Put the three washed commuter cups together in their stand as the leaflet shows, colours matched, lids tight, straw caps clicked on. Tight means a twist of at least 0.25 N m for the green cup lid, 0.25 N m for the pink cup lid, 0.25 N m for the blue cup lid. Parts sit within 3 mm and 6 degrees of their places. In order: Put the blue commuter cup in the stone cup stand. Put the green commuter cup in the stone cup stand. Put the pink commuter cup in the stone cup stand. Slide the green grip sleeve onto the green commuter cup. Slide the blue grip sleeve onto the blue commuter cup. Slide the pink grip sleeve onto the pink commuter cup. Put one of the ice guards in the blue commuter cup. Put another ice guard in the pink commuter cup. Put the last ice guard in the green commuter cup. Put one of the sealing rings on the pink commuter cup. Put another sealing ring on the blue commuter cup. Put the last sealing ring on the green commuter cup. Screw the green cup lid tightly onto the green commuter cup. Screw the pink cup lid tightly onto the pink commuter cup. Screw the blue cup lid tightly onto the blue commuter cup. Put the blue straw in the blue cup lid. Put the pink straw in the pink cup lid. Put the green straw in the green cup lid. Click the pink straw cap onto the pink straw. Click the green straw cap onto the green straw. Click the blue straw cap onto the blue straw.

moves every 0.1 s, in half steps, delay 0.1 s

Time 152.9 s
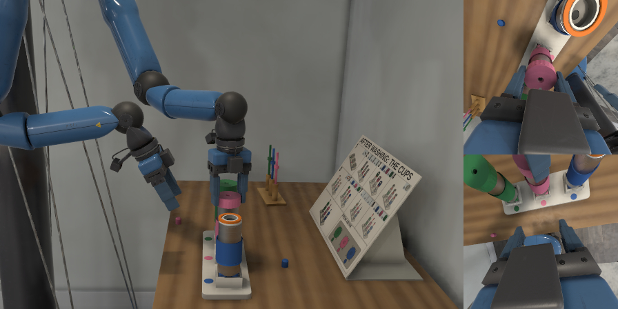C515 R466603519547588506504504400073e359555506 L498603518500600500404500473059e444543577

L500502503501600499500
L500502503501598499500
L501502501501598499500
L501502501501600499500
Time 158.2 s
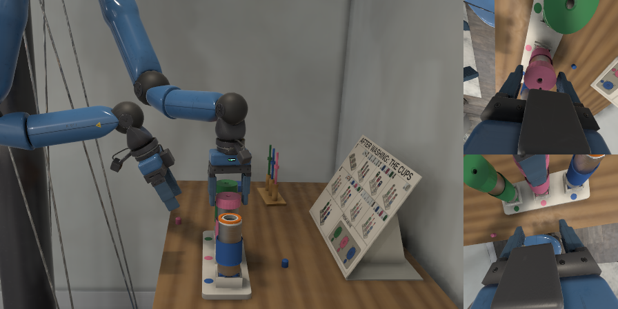C515 R466603519547588506504504400073e359555506 L498604519500600500593500536070e444543577

L500500500499480499500
hold
L500498500501500501478
hold
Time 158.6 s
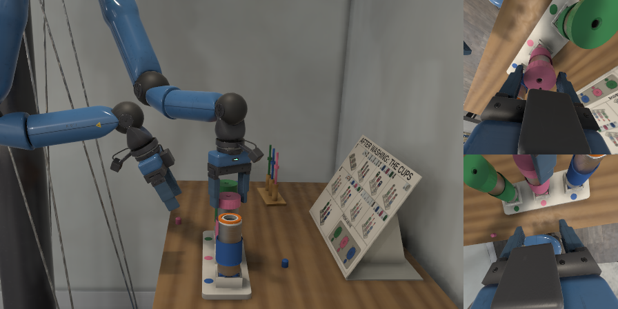C515 R466603519547588506504504400073e359555506 L498604519500600500585500552070e444543577

L500500500
hold
hold
hold
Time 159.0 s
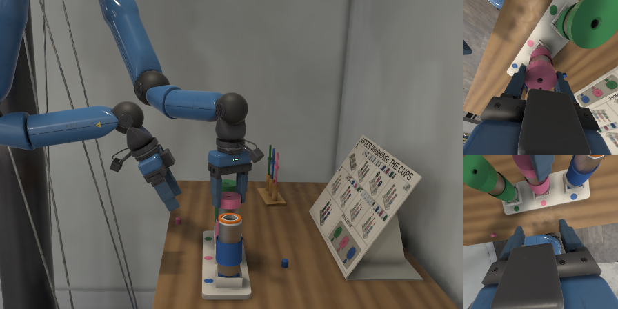C515 R466603518547588506504504400073e359555506 L498604518500600500585500552058e444543577

L500500500500508500500
L500500500500544500500
L500500500500582500500
L500500500500598500500
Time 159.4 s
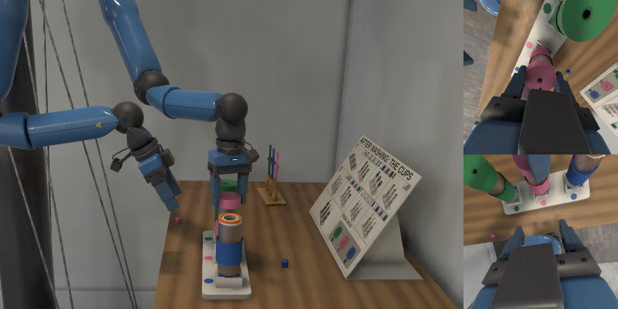C515 R466603519547588506504504400073e359555506 L498604518500600500595500530058e444543577

L500500500500600500500
L499500501500602500500
L499500501500602500500
L500500500500602500500
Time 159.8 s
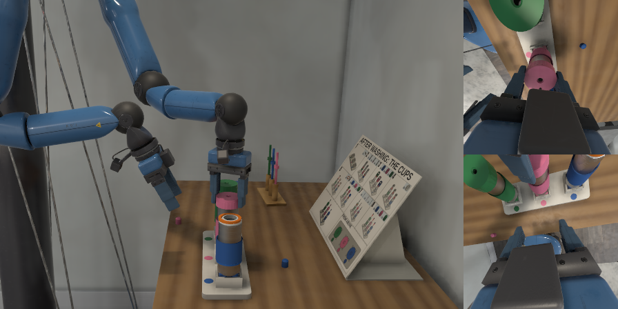C515 R466603518547588506504504400073e359555506 L498604518500600500584500446058e443543577

L500500500500602500500
L500500500500600500500
L499500501501600499500
L499500501501602499500
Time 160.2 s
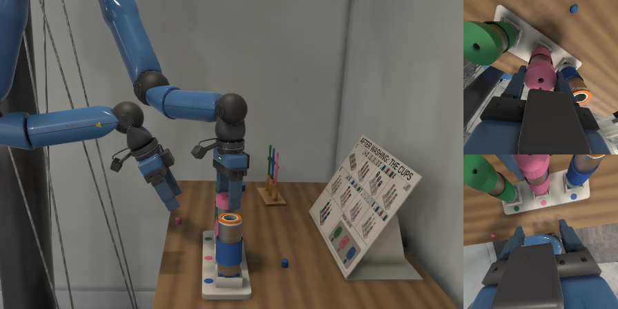C515 R466603519547588506504504400073e359555506 L498604518500600500522499403058e443543577

L500500500501602501500
L501500501501600501500
L500500503501602499500
L499500501501602499500
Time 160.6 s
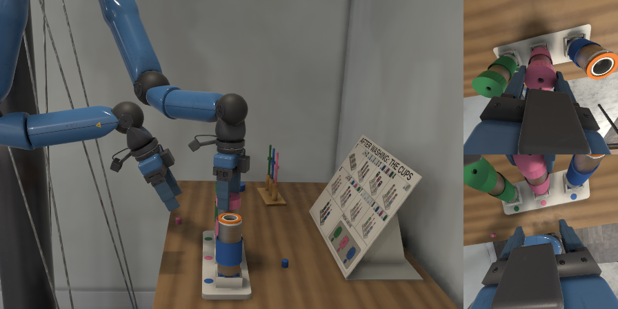C515 R466603518547588506504504400073e359555506 L498604518500600499447499415058e443543577

R500498500 L500500500501600499500
L501500501501600499500
L501500501501602499500
R500500500 L501500501501602499500
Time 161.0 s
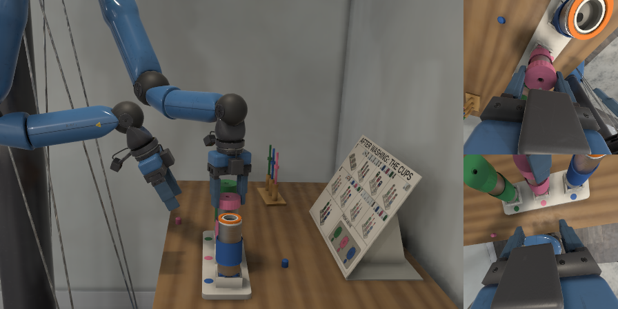C515 R466603518547588506504504400073e360555506 L498604518500600499403500477058e444543577

L501500501501602499500
L501500501501602499500
L500500500501600499500
L500500500501600499500
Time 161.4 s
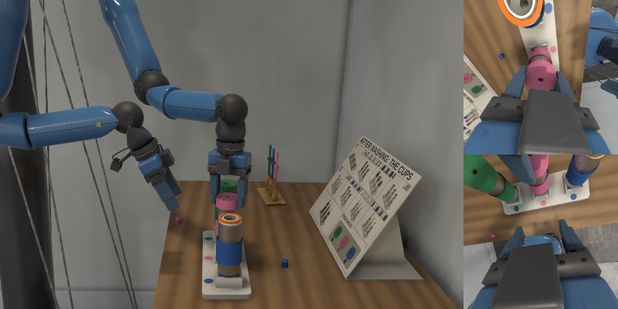C515 R466603518547588506504504400073e360555506 L498605518500600500415500552058e444543577

L500500500501602499500
L501500501499602499500
L501500501499602499500
L500500500501602499500
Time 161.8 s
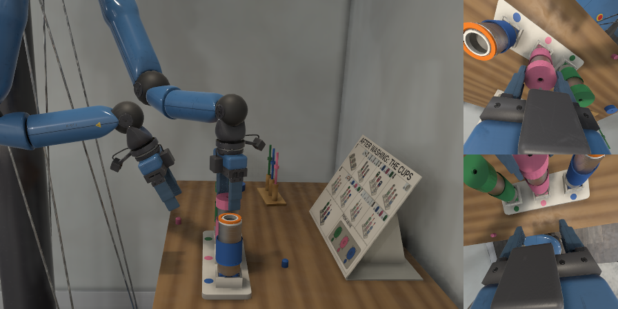C515 R466603518547588506504504400073e360555506 L498605518500600500467500594058e444543577

L500500500501600499500
L500500500500600500500
L501498501500594500500
L500498500500558500500
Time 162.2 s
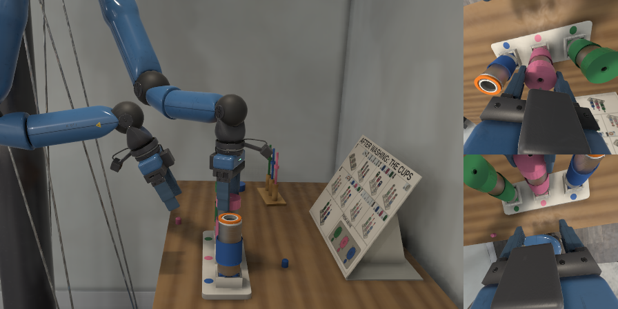C515 R466603518547588506504504400073e360555506 L498605518500600500550500587058e444543577

L500498500500520500500
hold
hold
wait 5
L499496501500500500514
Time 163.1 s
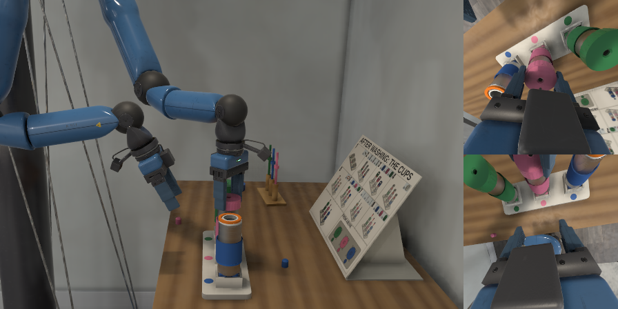C515 R466603518547588506504504400073e360555506 L498605518500600500557500582058e444543577

L499496501500500500512
hold
hold
hold
